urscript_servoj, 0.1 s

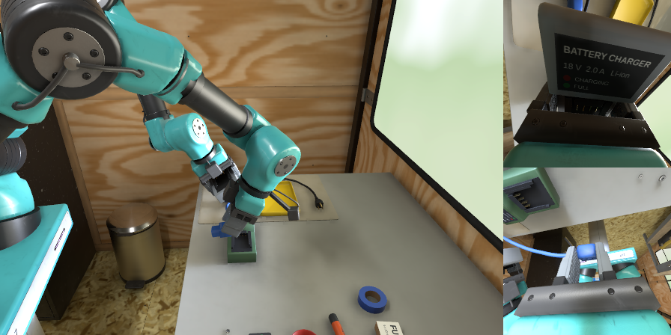R joints -18 48 90 -4 71 36, 585 -77 176, -44 10 -89, -19 -98 -1, 29. L joints -5 36 130 -122 29 33, 602 156 146, 49 7 -87, 87 6 49, 75. Camera 505 -630 611, 19 86 -47, 98 -21 0
servoj([-0.3108, 0.8433, 1.5727, -0.0756, 1.2319, 0.6245]) # right
rq_move(178) # right
servoj([-0.0822, 0.6304, 2.2705, -2.1294, 0.4992, 0.5700]) # left
rq_move(52) # left

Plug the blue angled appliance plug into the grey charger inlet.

servoj([-0.3432, 0.8524, 1.4931, -0.1493, 1.2228, 0.5838]) # right
rq_move(254) # right
servoj([-0.0862, 0.6275, 2.2760, -2.1267, 0.5034, 0.5708]) # left
rq_move(79) # left
